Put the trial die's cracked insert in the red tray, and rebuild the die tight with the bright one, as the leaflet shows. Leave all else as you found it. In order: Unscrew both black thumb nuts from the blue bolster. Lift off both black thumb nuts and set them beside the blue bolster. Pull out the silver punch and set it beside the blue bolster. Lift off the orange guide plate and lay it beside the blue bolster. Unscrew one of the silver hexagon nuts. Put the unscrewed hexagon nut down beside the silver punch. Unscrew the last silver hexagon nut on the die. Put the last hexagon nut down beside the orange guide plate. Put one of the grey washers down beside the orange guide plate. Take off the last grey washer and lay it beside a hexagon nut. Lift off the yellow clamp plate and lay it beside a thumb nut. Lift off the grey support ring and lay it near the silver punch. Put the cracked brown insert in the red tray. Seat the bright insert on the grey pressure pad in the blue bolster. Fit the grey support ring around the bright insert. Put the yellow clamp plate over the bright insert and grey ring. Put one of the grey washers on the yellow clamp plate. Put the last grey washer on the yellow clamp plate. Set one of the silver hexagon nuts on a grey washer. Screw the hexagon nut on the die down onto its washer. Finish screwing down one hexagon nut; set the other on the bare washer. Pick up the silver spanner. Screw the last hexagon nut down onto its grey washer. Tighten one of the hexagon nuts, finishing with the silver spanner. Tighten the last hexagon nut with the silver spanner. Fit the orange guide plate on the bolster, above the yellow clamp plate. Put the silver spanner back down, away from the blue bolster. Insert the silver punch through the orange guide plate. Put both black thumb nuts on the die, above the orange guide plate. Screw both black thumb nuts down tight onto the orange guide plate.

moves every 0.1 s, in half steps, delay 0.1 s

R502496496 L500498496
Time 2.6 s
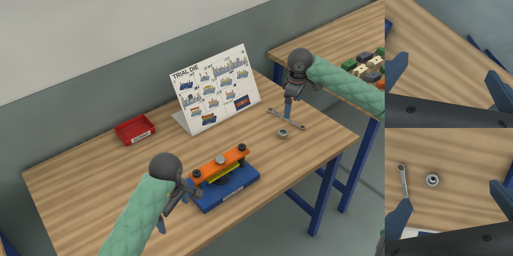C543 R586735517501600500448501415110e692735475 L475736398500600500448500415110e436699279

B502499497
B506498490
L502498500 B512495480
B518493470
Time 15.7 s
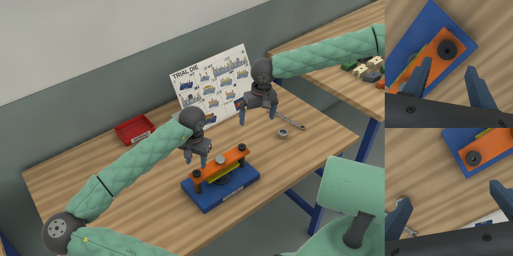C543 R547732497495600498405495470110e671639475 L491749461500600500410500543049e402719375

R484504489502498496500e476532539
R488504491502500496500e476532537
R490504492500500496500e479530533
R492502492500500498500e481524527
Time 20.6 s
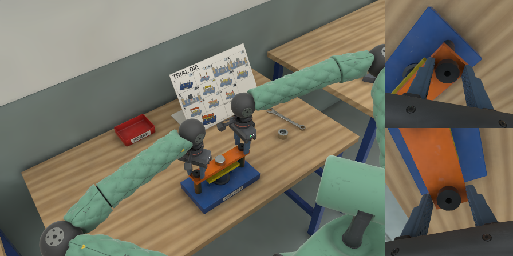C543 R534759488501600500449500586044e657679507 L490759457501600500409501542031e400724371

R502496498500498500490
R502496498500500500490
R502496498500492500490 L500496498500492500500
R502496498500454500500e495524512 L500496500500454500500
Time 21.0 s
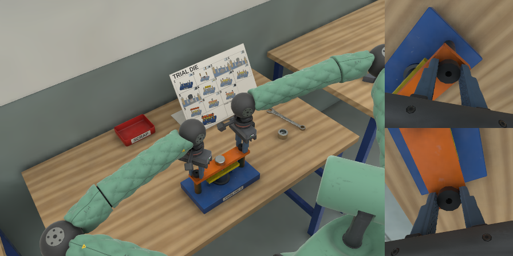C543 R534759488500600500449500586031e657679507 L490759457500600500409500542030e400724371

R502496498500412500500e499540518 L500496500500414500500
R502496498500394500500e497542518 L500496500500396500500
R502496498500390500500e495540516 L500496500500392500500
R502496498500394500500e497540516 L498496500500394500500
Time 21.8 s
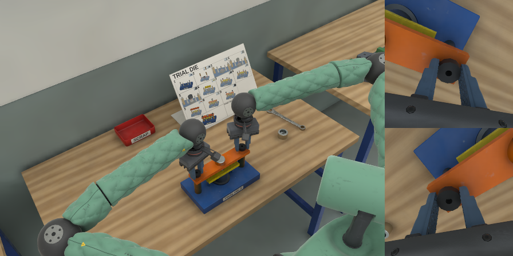C543 R534759488500600500406500467031e658690511 L491759457501600500438501422029e401719370

R500496498502392500500e492502502 L498496496500394500500e502490500
R500496498502392500500 L498496496500396500500
R500496498500390500500e492504502 L496496496500392500500e502488500
R500496498502394498500 L498496496500394500500
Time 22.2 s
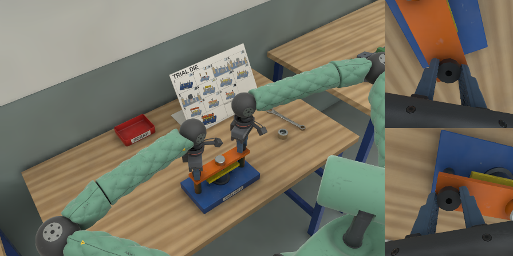C543 R535759488500600500461500408031e658690511 L491759457500600501513501401029e401716369

R500496498502392500500e492504502 L498496496500394500500e502488502
R500496498500394500500 L498496496498396500500
R500496498500394500500e494506504 L498496496498394500500e502488500
R500496496500392500500 L498496494500392500500
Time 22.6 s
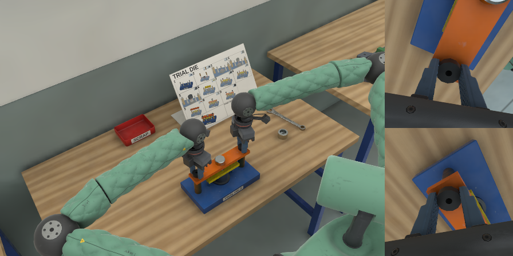C543 R535759488500600500540500408031e658689511 L491759457500600501580500439029e401712369

R500496496500390500500e494506504 L498496494500392500500
R500496496500390500500 L498496494500392498500
R500496496500390500500e494506502 L498496494500392498500e504486500
R500496496500390500500 L498496494500394498500
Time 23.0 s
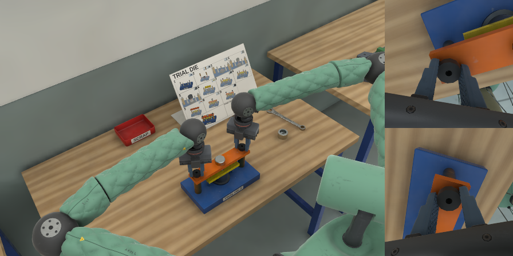C543 R534759488500600500594500467031e658689511 L491759457500600501599500515029e402709368

R500496496500394500500e494506504 L498496494500396498500
R502496496500394500500 L500496494500394498500
R502496496500394500500e494506504 L500496494500394498500e506488502
R502496496500390500500 L500496496500392498500
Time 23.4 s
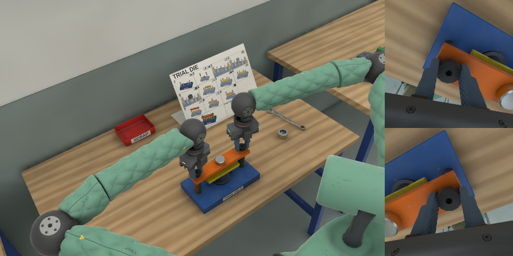C543 R534759488500600500589500546031e658690511 L491759457500600501558500582029e402705367

R502496496500392500500e492506504 L500496496500396500500e504486502
R502496496500392498500 L500496496500396500500
R502496496500426500500e492504502 L500496496500426500500
R502496496500470500500 L500496496500468500500
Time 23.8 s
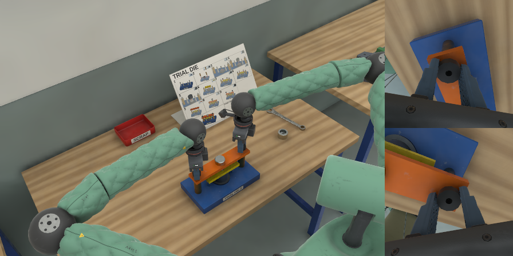C543 R534759488500600500525500597031e658690511 L490759457500600501482499598029e403701366

hold
hold
L502498498
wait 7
R502496496500502500510 L502498498500500500510
R502496498500502500508
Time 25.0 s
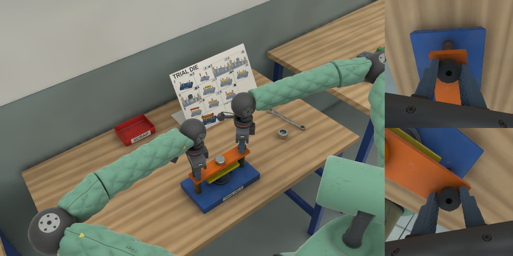C543 R534759488500600500512500599031e658689511 L490759457500600501468499595029e403701366

hold
hold
R502498498500504500500 L502496500500502500500
R504498500500538500500 L502496500500536500500
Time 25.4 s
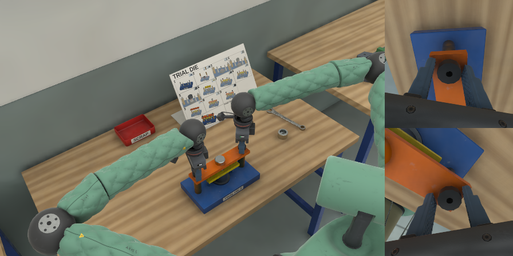C543 R534759488500600500512500599039e658689511 L490759457500600501468499595039e403701366

R504498500500580500500e494486496 L502496498500582500500
R504498498500602500500 L502496498500604500500
R502498498502610500500e490474490 L502496498500610500500e497520514
R502496500502608500500 L502498498500608502500
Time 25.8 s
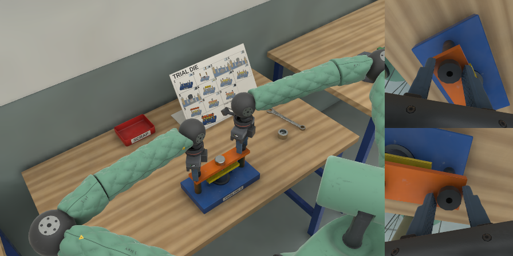C543 R534759488500600500559500581039e658684509 L490759457500600500519499598039e402704366

R502496500500610502500e492478492 L504498500500608502500
R504496500500608502500e492496498 L504496500500608500500
R504498500500608500500e494506504 L504496500500608500500e498518508
R502498498500606500500e492508506 L502498498500606500500
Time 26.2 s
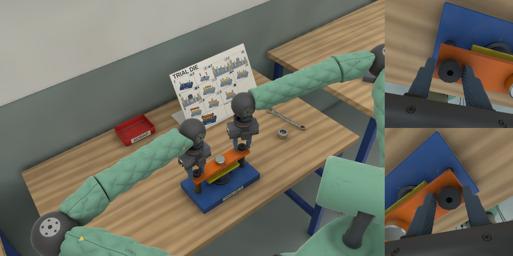C543 R534759488500600500600500510039e657678506 L490758457500600500585500552039e402708368

R502498498500608500500e492508506 L502496498500608500500
R502498498500608500500e494508504 L502498498500608500500
R502496498500610502500e494508504 L502498498500610500500
R502496498500608502500e492508504 L504496500502608500500
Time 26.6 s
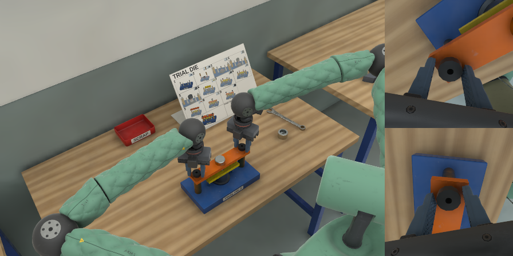C543 R534759488501600500575500433039e657678506 L490759457500600500596500472039e401711368

R504498498500608500500e494508506 L504496500502608500500
R504498500500608500500e492510506 L502498498500608502500
R502496500500608500500e494506504 L502498498500606502500
R502498498500608500500e494512506 L504498498500608500500
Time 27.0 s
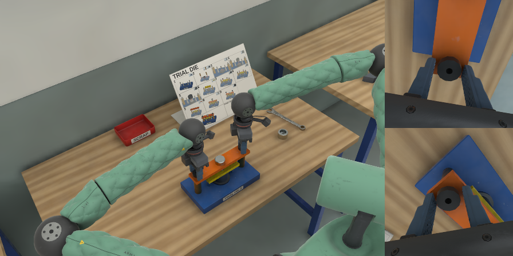C543 R534759488500600500501500400039e657678506 L490758457500600500545500410039e401714369

R502498498500610502500e494508504 L502496500500612500500
R502498500500608502500e494508504 L502496500500610500500
R502496498500608500500e494508506 L504498498500606500500
R502498498500610500500e492510506 L504498498500610502500
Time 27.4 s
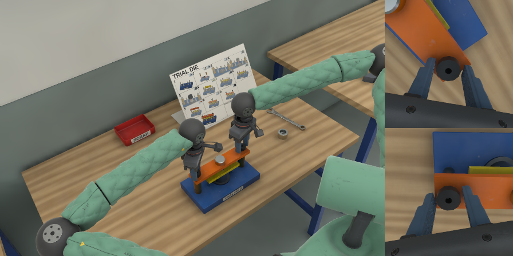C543 R534759488500600500428500431039e657678506 L490758457500600500464501407039e401718370

R502496498500610500500e494510506 L502498500500610502500
R504498500500606502500e496508504 L502498500500606500500
R502498500500608502500e496506504 L502496498500608500500
R502496498500608500461e494508506 L502496498500608502461
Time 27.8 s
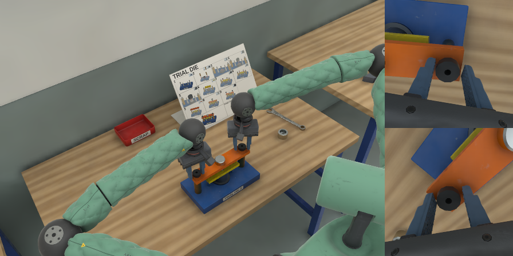C543 R534759488500600500400500508039e657679506 L490759457500600500407500464039e401721370

R502496498500578500500e492510506 L504498498500578502500
R502498498500534500500 L504498500500534500500
R502498498500508500500 L500498500
hold
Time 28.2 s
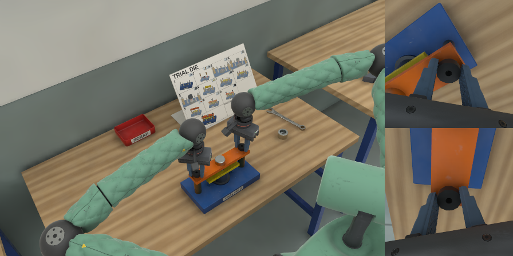C543 R534759488500600500420500560030e657678506 L491758457500600500402500520031e401723371

R502498498500470500500 L500498500500470500500
R502498498500426500500e497534516 L500498500500426500500
R502498498500398500500e499546520 L500498500500398500500
R502498500500390500500e497544518 L500498500500390500500
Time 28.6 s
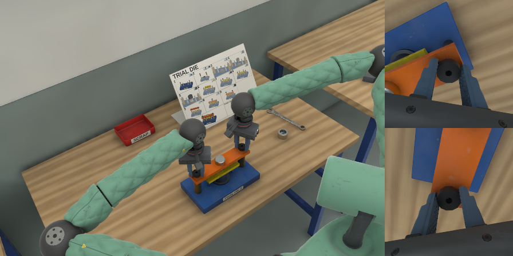C543 R534759488500600500407500538030e657681507 L491758457500600500400500495031e401722371

R502498500500390500500e497542516 L500498500500388500500
R502498500500392500500 L498498500500388500500e502486500
R502498498500392500500 L498498500500388500500
R502498498500390500500e494512506 L498498498500386500500
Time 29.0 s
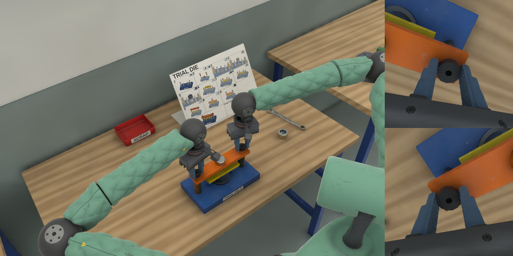C543 R534759488500600500410500457030e658688510 L491758457500600500436500424031e401719371

R502498498500390498500 L498498498500386500500
R502498498500392498500e494506504 L498498498500388500500e502488498
R502498498500392500500 L498498498500390500500
R502498498502392500500e494504502 L498498498500390500500
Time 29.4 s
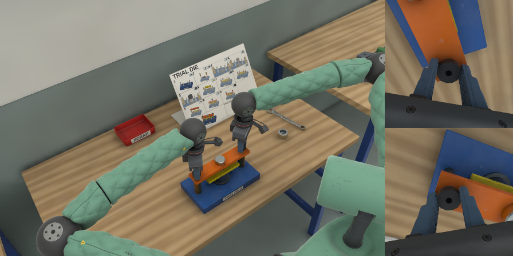C543 R535759488500600500471500404030e658689511 L491758457500600500514500401031e401716370

R502498498502392498500 L498498496500388500500
R502498498500392498500e492506504 L498498496500390500500e502484498
R500498498500390500500 L498498496500388500500
R502498498500392500500e494508504 L498498496498390500500
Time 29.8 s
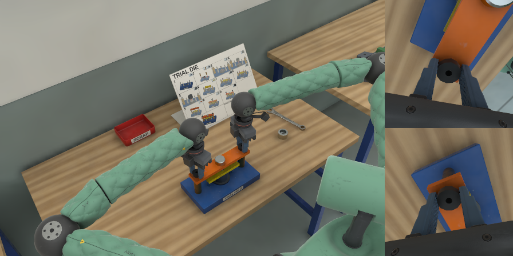C543 R535759488500600500552500414030e658689511 L491758457501600501583500444031e401712369

R502498498500394500500e494502502 L498498496498390500500
R502498498500394500500 L500498494498390500500
R502498498500392500500e494508504 L500498494498392500500e504486502
R502498496500390500500 L500498494498388500500
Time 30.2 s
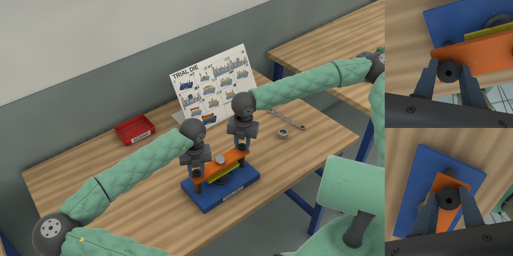C543 R534759488500600500598500479030e658689511 L491758457500600501597500523031e402709368

R502498496500394500500e494504502 L500498494500390500500
R502498496500392500500 L500498496500390498500e504486500
R502498496500392500500e494508504 L502498496500390498500
R502498498500390500500 L502498496500388500500
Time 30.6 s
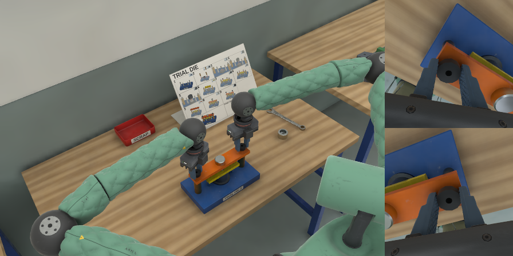C543 R534759488500600500581500559030e658690511 L490758457500600501549499587031e402705367

R502498498500392500500e494504502 L502498496500390500500
R502498498500414500500 L502498496500412498500
R502498498500456500500 L502498498500452500500
R502498498500488500500
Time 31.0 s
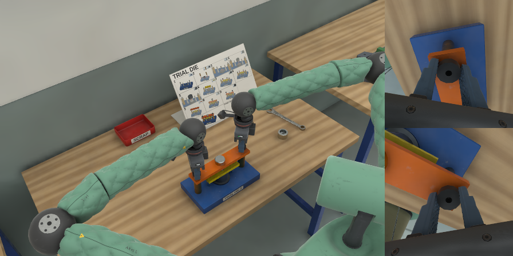C543 R535759488500600500518500598029e658689511 L490758457500600500474499597031e403702366

L502498498
hold
R502498498500500500510 L502498498500500500510
L502498498500500500508
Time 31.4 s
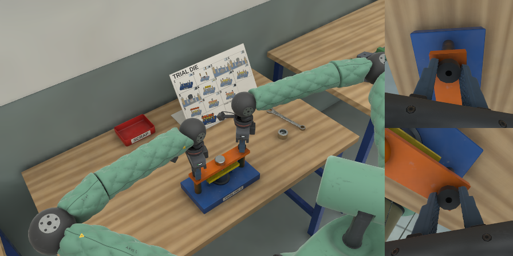C543 R535759488500600500512500599029e658689511 L490758457500600500468500595031e403702366

hold
hold
R502498500500522500500 L502496498500520500500
R502498500500564500500 L502496498500564500500e500510508
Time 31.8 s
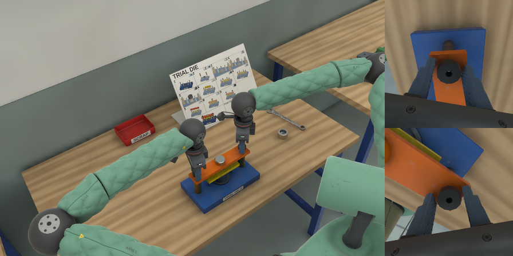C543 R534759488500600500515500599039e658689511 L490758457500600500470500595039e403702366

R502496498500596500500e492478494 L502498500500596500500
R502496498502608500500 L504498500500608500500
R502498498502608500500e490474490 L504498498500608500500
R502498498500608502500 L502496498500608502500e499518512
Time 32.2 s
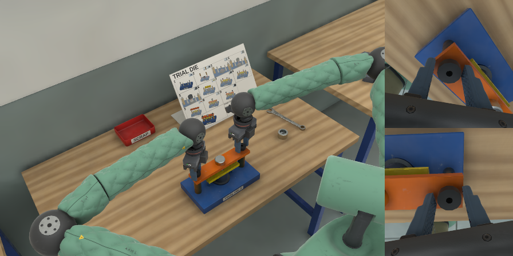C543 R534759488501600501576499565039e657683508 L490758457500600500540500592039e402704367

R504498500500610502500e494486494 L502496500500610502500
R504496500500610500500e492496500 L504496500500610500500
R502498498500606500500e492508506 L504498498500606500500
R502496498500608500500e494508506 L502498498500608500500
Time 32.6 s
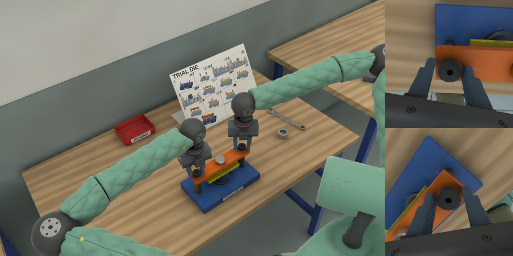C543 R534759488500600500599500488039e657678506 L490758457500600500595500532039e402708368

R502498500500610500500e494506504 L502496498500610500500
R502498500500608502500e494508504 L502498498500608500500
R502496498500610502500e494506504 L502498500500610500500
R504496498500610500500e494508506 L504496500500610500500
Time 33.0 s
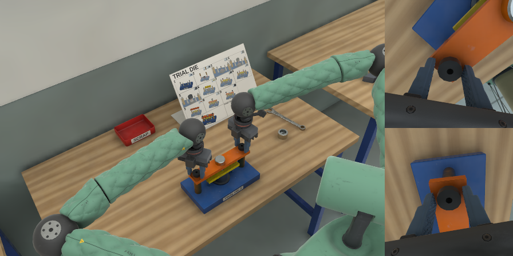C543 R534759488500600500558500418039e657678506 L490758457500600500587500451039e401712368

R504498498500608500500e492510506 L504498498500608500500
R502498500500610500500e494510506 L502498498502610500500
R502498500500608500500e494508504 L502498500500608500500
R502498498500608502500e494508504 L502496500500608500500
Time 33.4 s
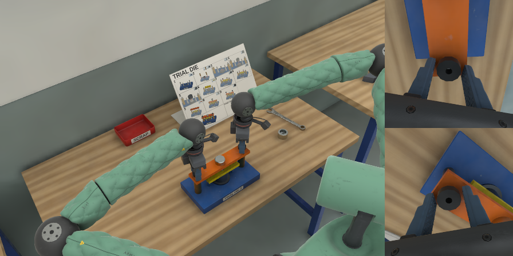C543 R534759488501600500479500402039e657678506 L490758457500600501524500403039e401715369

R502498498500610502500e494506504 L504496498500610500500
R502496498500608500500e494508506 L504498498500608502500
R502496498500608500500e494510506 L502498498500608502500
R502498498500610500500e494510506 L502496500500610500500
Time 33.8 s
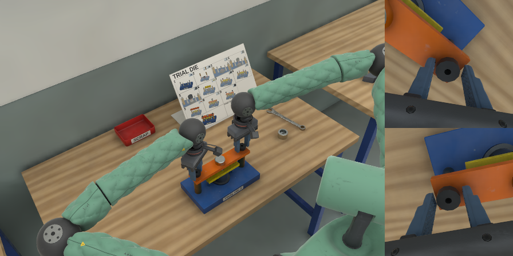C543 R534759488500600500413501450039e657678506 L490758457500600500444500417039e401718370

R504498500500608502500e494508504 L502496500500608500500
R502498500500606502500e496508504 L502498498500606502500
R502498498500610500500e494508506 L504498498500610502500
R502498498500596500461e492510506 L504498498500596500461
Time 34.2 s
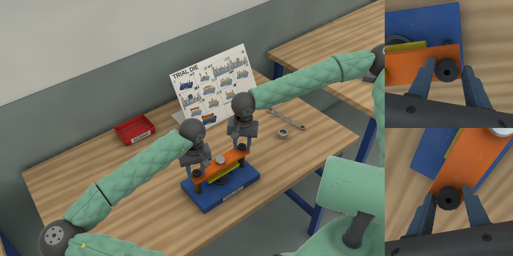C543 R534759488500600500405500531039e657678506 L490758457500600500401500486039e401721371

R502496498500552500500 L502498500500552500500
hold
L500496500
R502496498500486500500 L500496500500486500500
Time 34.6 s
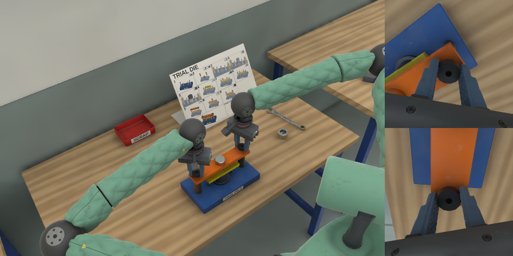C543 R534759488501600500420500560031e657678506 L491758457500600500402500520029e401723371

R502496498500444500500e497530514 L500496500500444500500
R502496498500408500500e499544520 L500496500500406500500
R502496498500394500500 L500496500500392500500
R502496498500392500500e497540518 L500496500500390500500e502486502
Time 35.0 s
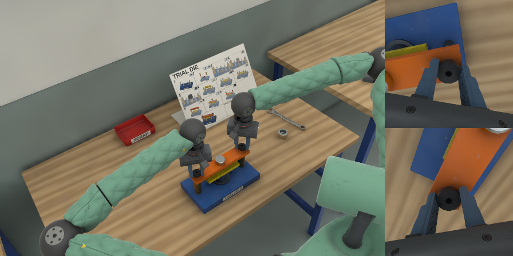C543 R534759488500600500401500516031e657682508 L491758457500600500404500473029e401722371

R502496498500390500500e497546518 L498496500500386500500
R502496500500390500500 L498496500500386500500
R502496498500390500500 L498496500500386500500e502492502
R502496498500392500500e494508504 L498496498500388500500
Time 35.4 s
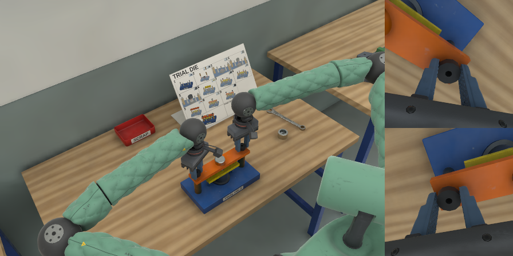C543 R535759488500600500422500437031e658689510 L491758457500600500456500410029e401719370

R502496498500392498500 L496496498500390500500
R502496498500392498500 L496496498500390500500e502488500
R502496498500392500500e494506502 L496496498500390500500
R502496498500390500500 L496496496500388500500
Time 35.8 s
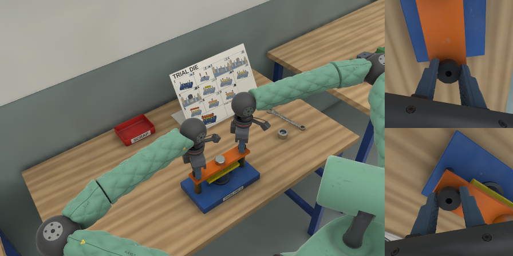C543 R535759488500600500493500400031e658691511 L491758457500600500536500407029e401716370

R502496498500392498500e492500502 L496496496500388500500e502488498
R502496498502392500500 L498496496500388500500
R502496498502392500500e494504504 L498496494500390500500e504486498
R502496498500394498500 L498496494500390500500
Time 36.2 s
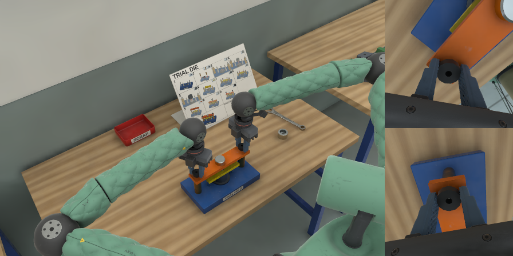C543 R535759488500600500569500428031e658690511 L491758457500600501593500464029e401712369

R502496498500390500500e492504502 L498496494500388500500
R502496498502392500500 L498496494500390500500e504486500
R502496498502392500500e492504502 L500496494500388500500
R502496498500390500500 L500496494500386500500
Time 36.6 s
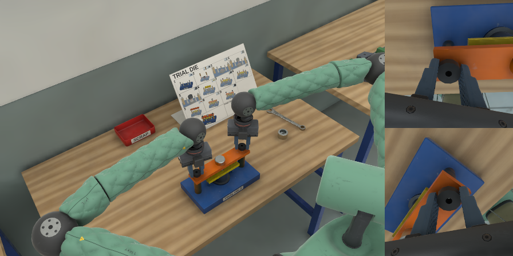C543 R534759488500600500600500502031e658690511 L490758457500600501590500544029e402708368

R502496496500390498500e492504504 L500496494500388498500
R502496498500390500500e490504502 L502496494500388498500
R502496496500394500500 L502496494500390498500
R502496498500390498500e492508504 L502496496500386498500e504484502
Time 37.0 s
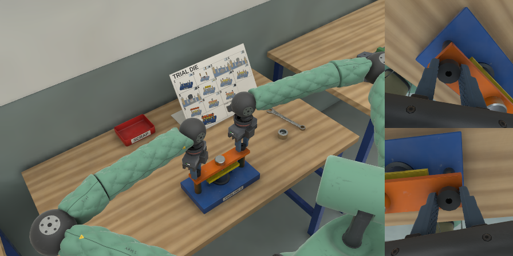C543 R534758488500600500566500575031e658689511 L490758457500600501528500596029e402705367

R502496498500398500500 L502496496500396498500
R502498498500436500500e492502502 L502496496500434498500
hold
hold
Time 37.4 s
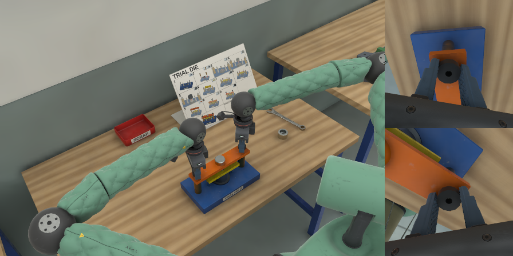C543 R534758488500600500513500599031e658689511 L490758457500600500469500595029e403701366

R504498498500500500500
L502498498500500500500
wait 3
R502498498500500500510 L502498498500500500510
R502498498500500500508
hold
